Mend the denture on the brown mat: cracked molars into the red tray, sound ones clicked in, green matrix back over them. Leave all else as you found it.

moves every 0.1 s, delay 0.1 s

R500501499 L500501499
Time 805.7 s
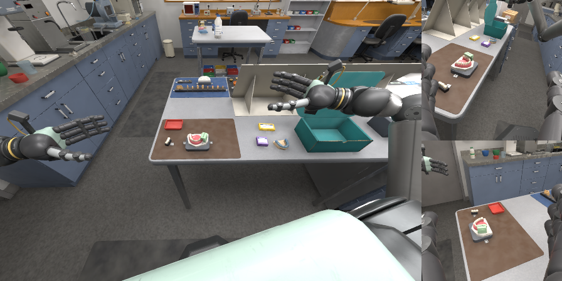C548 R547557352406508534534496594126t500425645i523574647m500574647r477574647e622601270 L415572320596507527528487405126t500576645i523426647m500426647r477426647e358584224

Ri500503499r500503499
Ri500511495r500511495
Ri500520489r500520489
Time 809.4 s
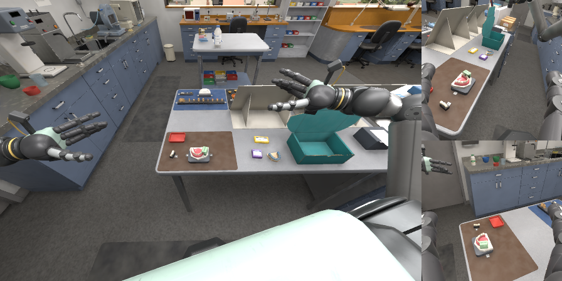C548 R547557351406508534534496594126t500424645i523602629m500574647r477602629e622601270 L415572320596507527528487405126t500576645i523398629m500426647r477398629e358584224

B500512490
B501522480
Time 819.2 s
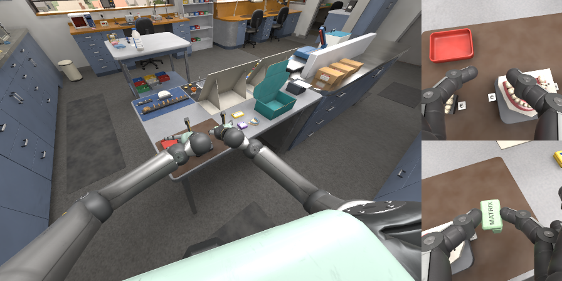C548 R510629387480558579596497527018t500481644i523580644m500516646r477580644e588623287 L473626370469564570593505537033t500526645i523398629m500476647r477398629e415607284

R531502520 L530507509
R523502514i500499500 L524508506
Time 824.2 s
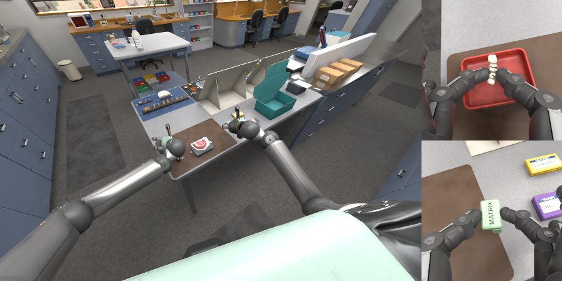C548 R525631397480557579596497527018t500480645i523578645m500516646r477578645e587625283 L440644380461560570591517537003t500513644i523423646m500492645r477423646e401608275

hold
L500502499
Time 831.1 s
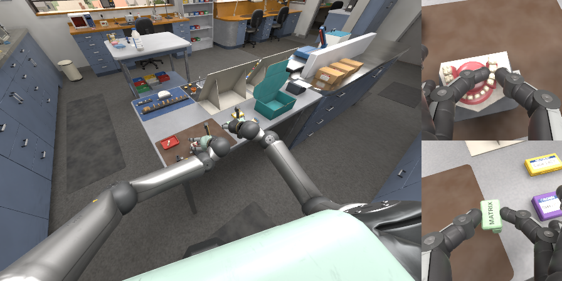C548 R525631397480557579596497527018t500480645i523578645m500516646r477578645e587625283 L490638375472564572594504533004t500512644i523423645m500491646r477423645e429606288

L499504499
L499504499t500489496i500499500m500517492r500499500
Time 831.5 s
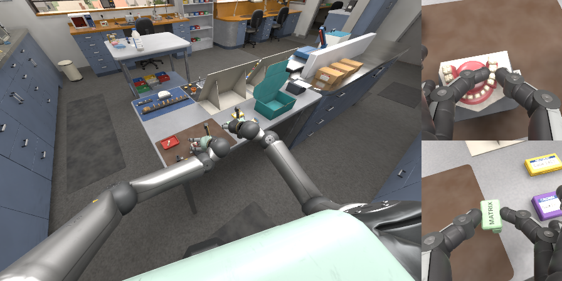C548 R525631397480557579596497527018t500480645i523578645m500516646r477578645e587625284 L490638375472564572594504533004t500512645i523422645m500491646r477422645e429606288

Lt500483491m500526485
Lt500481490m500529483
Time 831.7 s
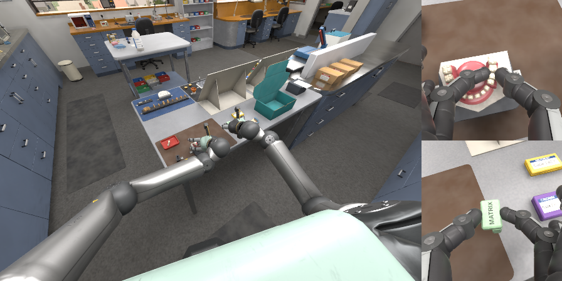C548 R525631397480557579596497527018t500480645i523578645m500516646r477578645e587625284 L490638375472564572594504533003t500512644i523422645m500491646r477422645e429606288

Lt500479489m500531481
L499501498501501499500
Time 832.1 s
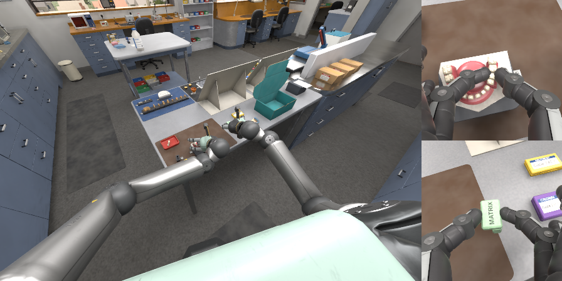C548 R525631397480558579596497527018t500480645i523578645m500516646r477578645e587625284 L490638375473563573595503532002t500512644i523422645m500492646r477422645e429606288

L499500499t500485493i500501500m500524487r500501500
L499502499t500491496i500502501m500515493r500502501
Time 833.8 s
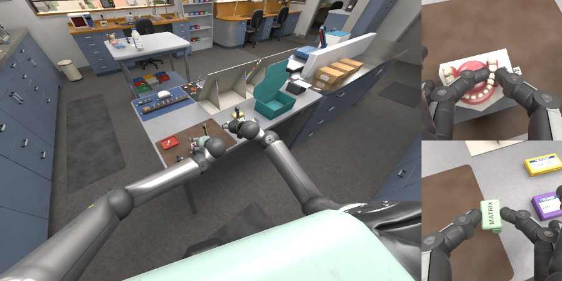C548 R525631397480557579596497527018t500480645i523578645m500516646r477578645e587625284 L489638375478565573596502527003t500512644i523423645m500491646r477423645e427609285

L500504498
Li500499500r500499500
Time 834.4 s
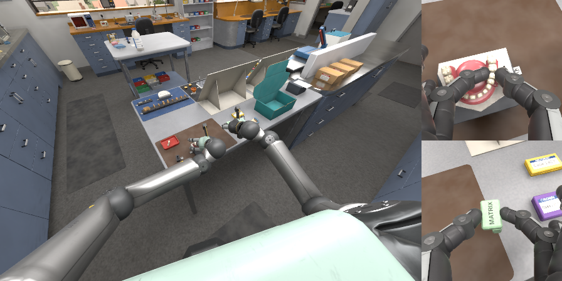C548 R525631397480557579596497527018t500480645i523578645m500516646r477578645e587625284 L490639375478565573596502527003t500512644i523423645m500491646r477423645e427609285

Lt500496498m500507497
L499501499t500501500m500499500
Li500500501r500500501
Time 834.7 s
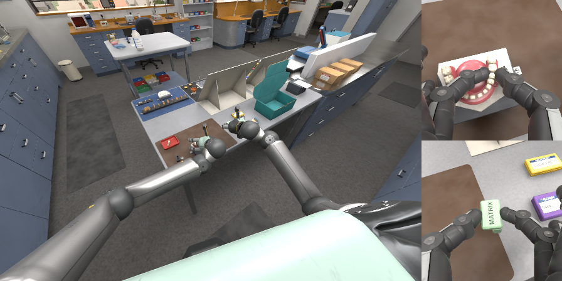C548 R525631397480557579596497527018t500480645i523578645m500516646r477578645e587625284 L490639375478565573596502527004t500512644i523423645m500491646r477423645e427609285

L499501498t500501500
L499498498500498500500t500501500m500499500
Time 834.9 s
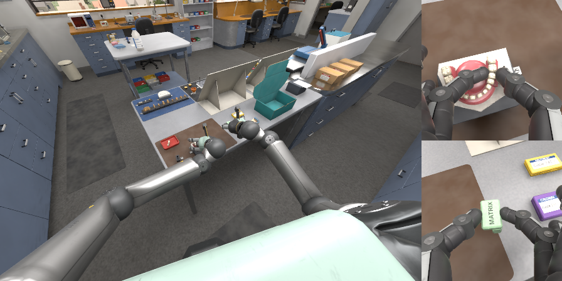C548 R525631397480557579596497527018t500480645i523578645m500516646r477578645e587625284 L490639375478565573596502527006t500513645i523422645m500489646r477422645e427609285

L500495499500496501500t500503500i500501500m500497500r500501500
L500491500501493502500t500503500
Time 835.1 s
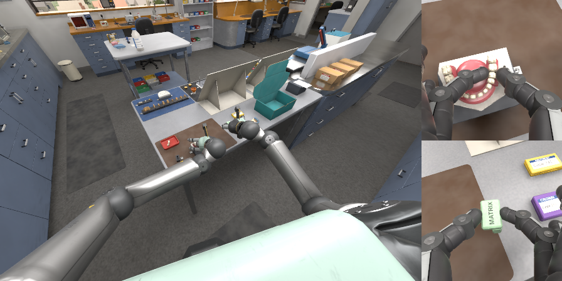C548 R525631397480557579596497527018t500480645i523578645m500516646r477578645e587625283 L489638375478565572596502528008t500514645i523422646m500489646r477422646e427609285

L500489501501492502500i500496498m500497500r500496498
L500492501501494501500t500501500i500486492r500486492
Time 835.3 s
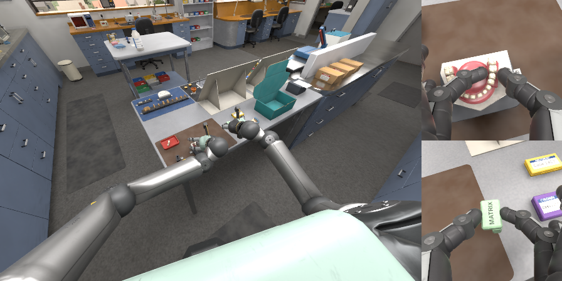C548 R525631397480557579596497527018t500480645i523578645m500516646r477578645e587625283 L489637375473565571595504532011t500516645i523423646m500487646r477423646e429606288

Li500483490r500483490
Li500484490m500499500r500484490
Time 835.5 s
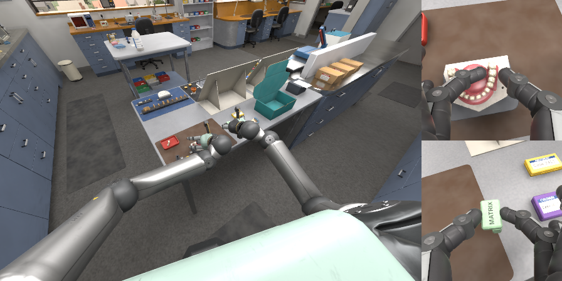C548 R525631397480557579596497527018t500480645i523578645m500516646r477578645e587625283 L489635375469564570593504537013t500517645i523418643m500486646r477418643e430604290

Li500489492r500489492
Lt500499500i500491493m500501500r500491493
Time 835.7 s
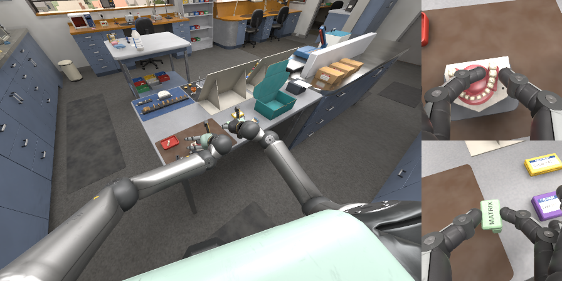C548 R524631397480557579596497527018t500480645i523578645m500516646r477578645e587625283 L489635375469564570593504537014t500517645i523407636m500485646r477407636e430604290

Lt500495500i500494495m500504500r500494495
L499502499
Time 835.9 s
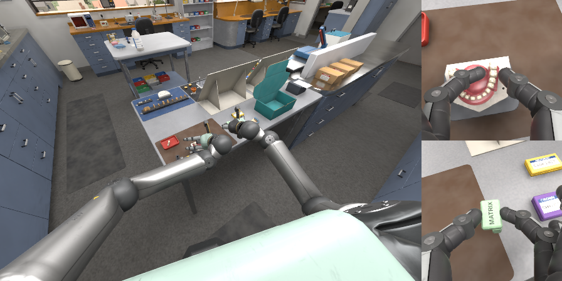C548 R525631397480557579596497527018t500480645i523578645m500516646r477578645e587625283 L489635375469564570593504537014t500517645i523401632m500485646r477401632e430604290

Lt500495500m500504500
L499502498499500501500t500495500m500504500
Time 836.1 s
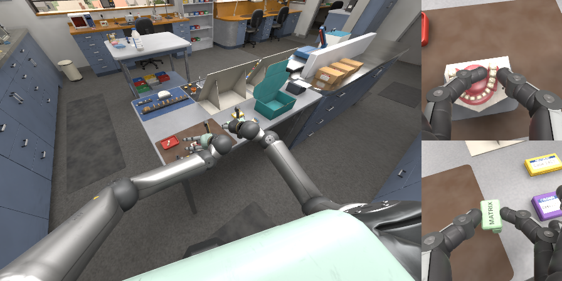C548 R525631397480557579596497527018t500480645i523578645m500516646r477578645e587625283 L489635375469564570593504537008t500514645i523398630m500488646r477398630e430604290

L499502498t500496500m500504500
L500502499500500500500t500495500m500505500
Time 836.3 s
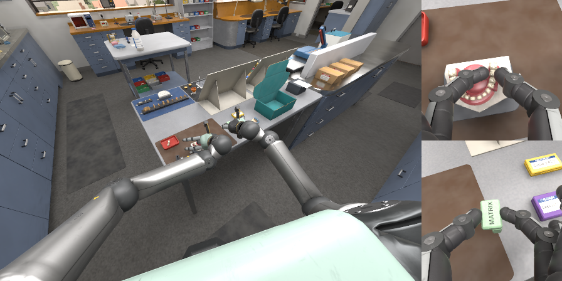C548 R525631397480557579596497527018t500480645i523578645m500516646r477578645e587625283 L489635375469564570593505537004t500511645i523398629m500490646r477398629e431604290

L499503499t500496500m500505500
L499505499t500497499m500504498
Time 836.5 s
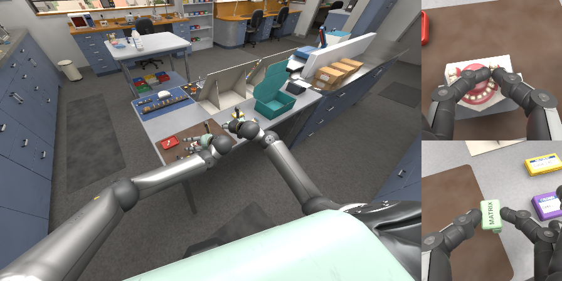C548 R525631397480557579596497527018t500480645i523578645m500516646r477578645e587625283 L489636375468564570593505537000t500509645i523398629m500492647r477398629e431604290

L499507499t500490495i500504503m500515492r500504503
L499508498t500486493i500506505m500521488r500506505
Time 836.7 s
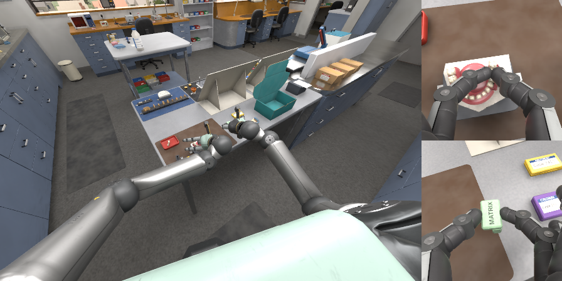C548 R524631397480557579596497527018t500480645i523578645m500516646r477578645e587625284 L489636375469564570593505537000t500508645i523398629m500493647r477398629e431604290

L498509498t500489495i500506505m500518491r500506505
L498511499t500488495i500506505m500519491r500506505
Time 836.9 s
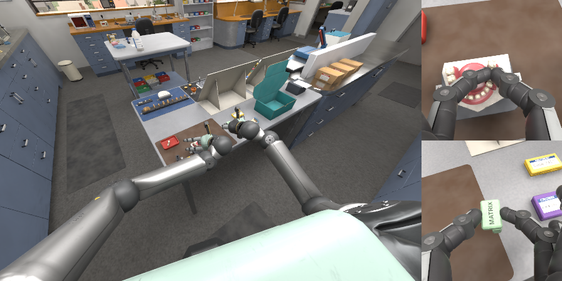C548 R524631397480557579596497527018t500480645i523578645m500516646r477578645e587625284 L490636376469564570593505537000t500506644i523401632m500494646r477401632e431604290

Lt500488494i500506505m500520489r500506505
Lt500487494i500506504m500522489r500506504
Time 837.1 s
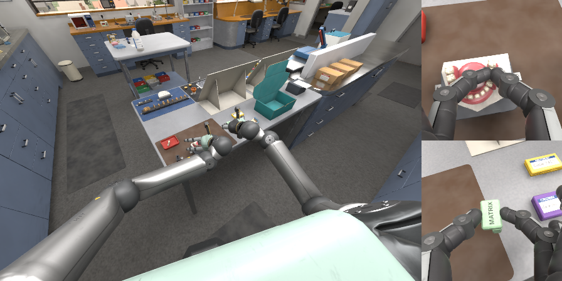C548 R525631397480557579596497527018t500480645i523578645m500516646r477578645e587625284 L490637376469564571593504537000t500506644i523404635m500494646r477404635e431605290

L497510499i500503502m500523488r500503502
Lt500486493m500524487
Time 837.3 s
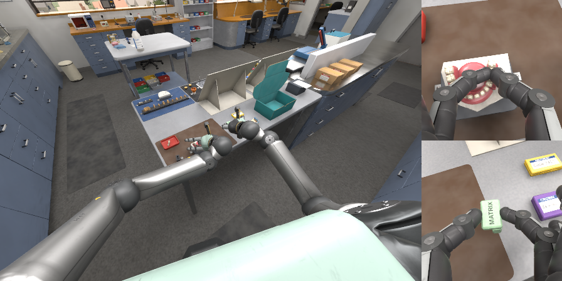C548 R525631397480557579596497527018t500480645i523578645m500516646r477578645e587625284 L490637376469564571593504537000t500506644i523408638m500493646r477408638e431605290

L497508499i500501501r500501501
R497500498 L497499499t500497497i500498499m500512493r500498499
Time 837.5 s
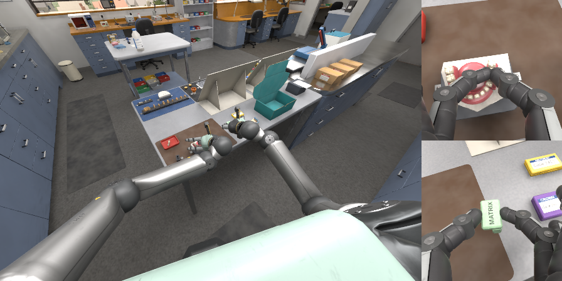C548 R525631397480557579596497527018t500480645i523578645m500516646r477578645e587625284 L490637376469564571593504537000t500506644i523409638m500493646r477409638e431605290

R495500497 L495489498t500518501i500493494m500488500r500493494
R490499492 L488479495t500529502i500493494m500470501r500493494
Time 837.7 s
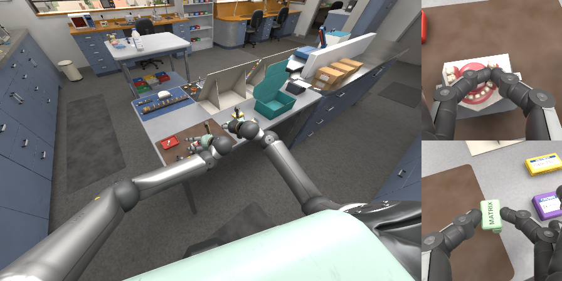C548 R524631397480558579596497527018t500480645i523578645m500516646r477578645e586625284 L489636375468564570593505537000t500507644i523408638m500494645r477408638e431604290

R484498487 L479474490t500526502i500495496m500469502r500495496
R477498482e501499502 L467478485t500521500i500495496r500495496
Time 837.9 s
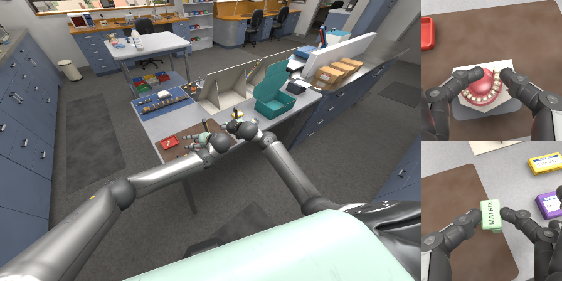C548 R522630394480558579596497527018t500480645i523578645m500516646r477578645e586625283 L486630374469564570593505537029t500524645i523406636m500477647r477406636e428603290

R473498479501500500500e503496506 L459483483i500494495r500494495
R467499476e505493511 L455487482
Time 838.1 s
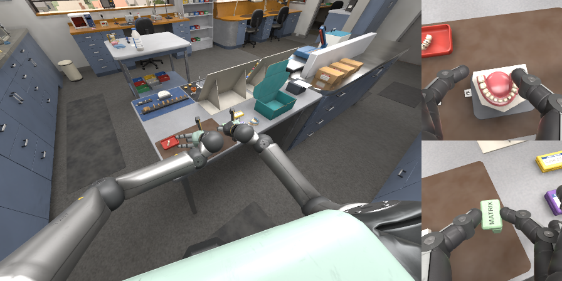C548 R516630391480557579596497527018t500480645i523578645m500516646r477578645e586625284 L479626371469564570593505537053t500535645i523404635m500465647r477404635e421602290

R462501473e506487519 L453490482
R463503474 L455493482500500500500i500496496r500496496e462505476
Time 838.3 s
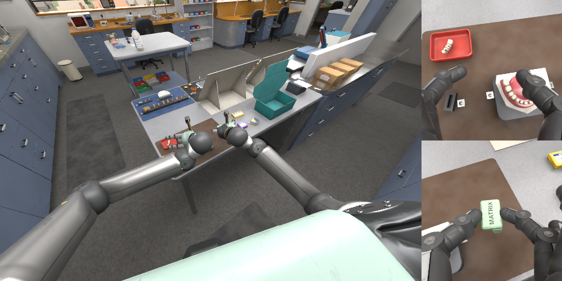C548 R509630386480557580596497527018t500480645i523578645m500516646r477578645e588623285 L469623367469564570593505537058t500539645i523402634m500463647r477402634e412602287

R466505476501500500500 L457494482
R472508480 L465496485
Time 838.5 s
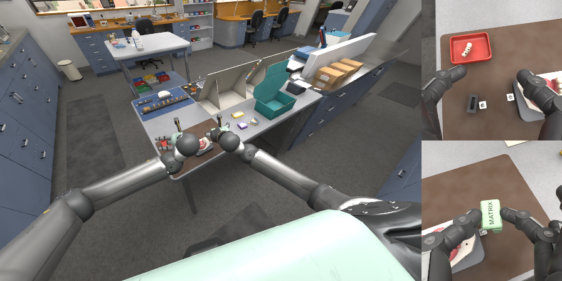C548 R501630381480557580596497526018t500480645i523578645m500516646r477578645e591619291 L459622364469564570593505536059t500539645i523402633m500463647r477402633e403603281

R478510484 L473497489
R484511489 L486499494
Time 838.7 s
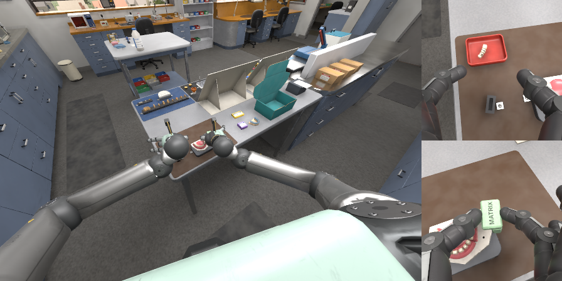C548 R496632377480556580596497526018t500480645i523578645m500516646r477578645e592613300 L452621361469564570593505536059t500539645i523403634m500463647r477403634e397604276

R490510493
hold
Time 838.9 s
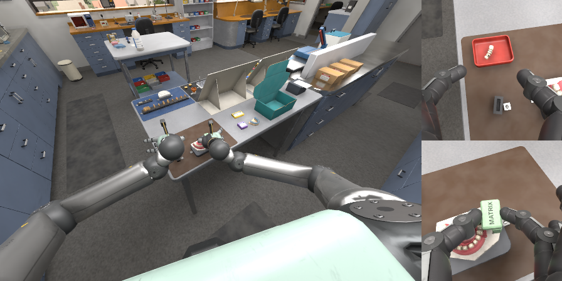C548 R493634375480556580596497526018t500480645i523578645m500516646r477578645e590610304 L450620360469564570593505537059t500539645i523403634m500463647r477403634e394604274

Li500496497r500496497
hold
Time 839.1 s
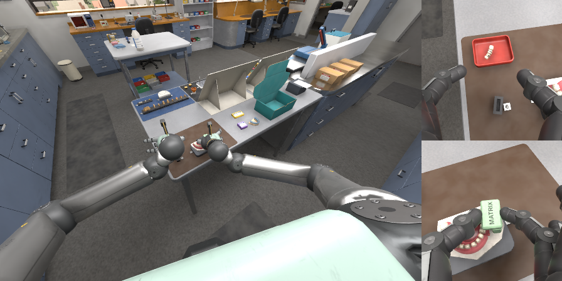C548 R493635375480556580596497526018t500480645i523578645m500516646r477578645e590610305 L450620360469564570593505537059t500539645i523403634m500463647r477403634e394604274

hold
R499501498 Li500496496r500496496
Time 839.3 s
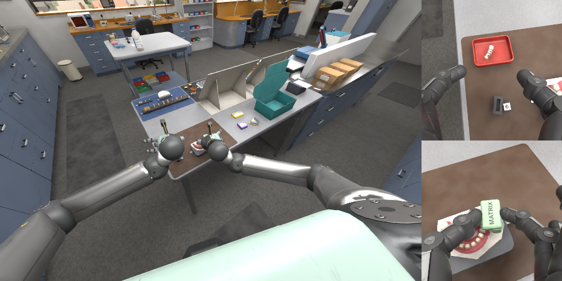C548 R493635375480557580596497527018t500480645i523578645m500516646r477578645e590610305 L450620360469564570593505537059t500539645i523401632m500463647r477401632e394604274

R499503498
R499504498 Li500496497r500496497
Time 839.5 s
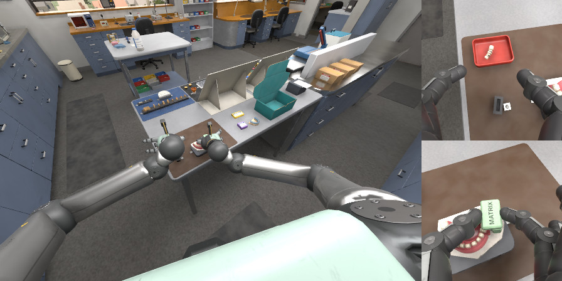C548 R492635375480557580596497527018t500480645i523578645m500516646r477578645e590610305 L450620360469564570593505537059t500539645i523400632m500463647r477400632e394604274

R499504498 Li500498498r500498498
R500504498 Li500497497r500497497
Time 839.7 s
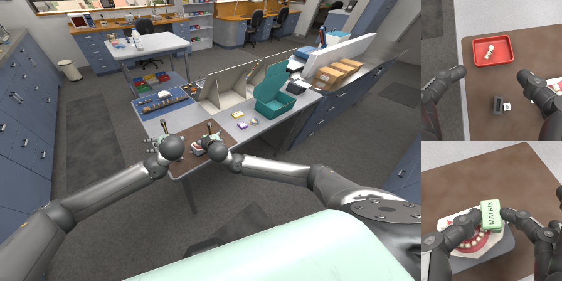C548 R492636375480557580596497527018t500480645i523578645m500516646r477578645e590610305 L450620360469564570593505537059t500539645i523399631m500463647r477399631e394604274

R500505498
R500506498
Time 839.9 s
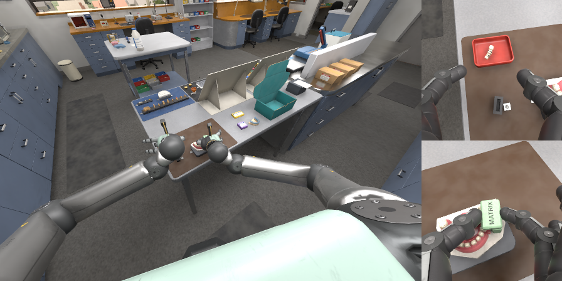C548 R492636375480557580596497527018t500480645i523578645m500516646r477578645e590610305 L450620360469564570593505537059t500539645i523398630m500463647r477398630e394604274

R499506499
R499505499
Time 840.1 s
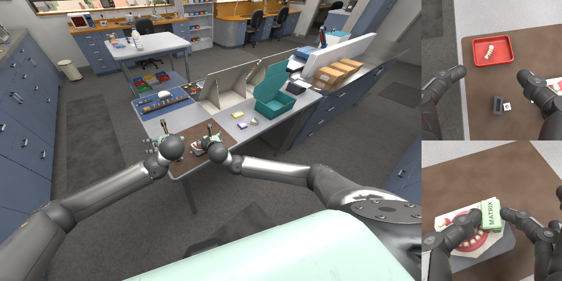C548 R493638375480557580596497527018t500480645i523578645m500516646r477578645e590610305 L450620360469564570593505537059t500539645i523397629m500463647r477397629e394604274

hold
hold
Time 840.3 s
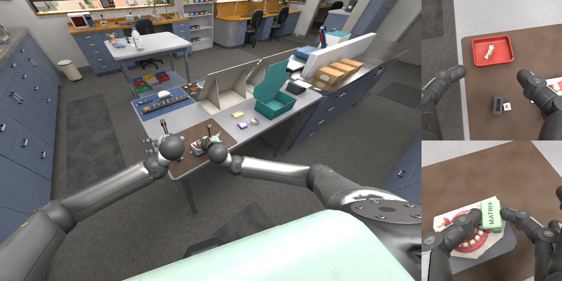C548 R492638375479556580596497527018t500480645i523578645m500516646r477578645e590610305 L450620360469564570593505537059t500539645i523397629m500463647r477397629e394604274

Rt500508497m500488495
Rt500503499m500496499
Rt500499500m500501500
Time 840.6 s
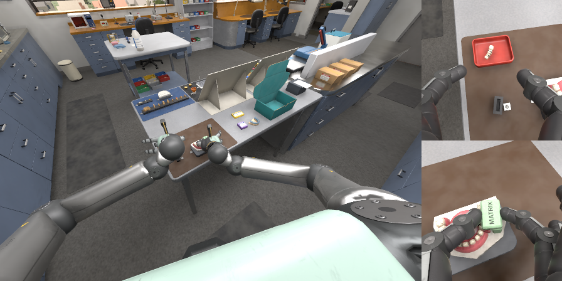C548 R492638375479556580596497527018t500480645i523578645m500517646r477578645e590610305 L450620360469564570593505537059t500539645i523397629m500463647r477397629e394604274

hold
Rt500499500
Rt500499500m500501500
R500499498t500497500m500503500
R500497498t500492500i500508496m500508500r500508496
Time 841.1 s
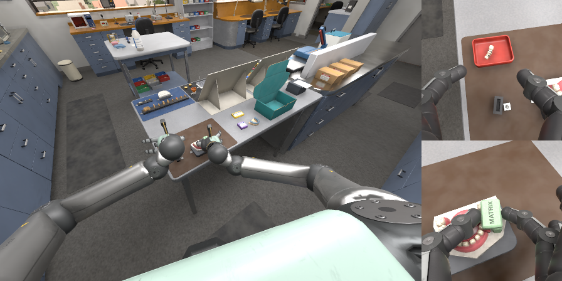C548 R492638375480557580596497527022t500479645i523578645m500519646r477578645e590610305 L450620360469564570593505537059t500539645i523397629m500463647r477397629e394604274

R499493499t500489500i500514492m500510500r500514492
R500487498t500488500i500514492m500511500r500514492
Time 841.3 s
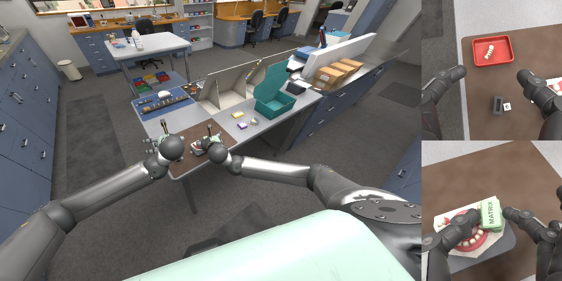C548 R492638375480557580596497527028t500476645i523579644m500521646r477580645e590610305 L450620360469564570593505537059t500539645i523397629m500463647r477397629e394604274

R503476496t500488500i500513491m500512500r500513491
R507467493t500488500i500510493m500512500r500511492
